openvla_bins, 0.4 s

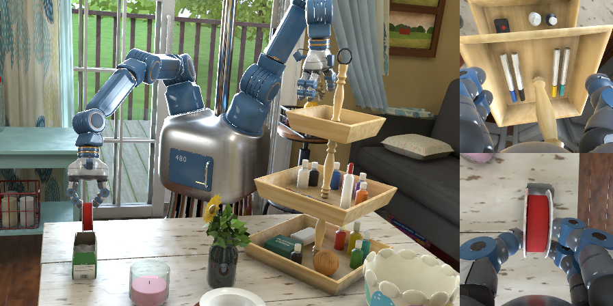R -389 130 1469, 2 99 -15, -97 -2 -24, 22, tips 0 -22 116, 15 22 118, -15 22 118. L 258 -185 1551, 5 95 31, 66 -26 70, 104, tips 0 64 116, 15 -62 118, -15 -63 117. Camera 743, 8 -96 -27

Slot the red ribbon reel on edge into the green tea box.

125 165 138 128 128 128 17 128 128 128 128 128 128 128 128 128 128 128 128 128 128 128 233 128 128 128 128 128 128 128 128 128
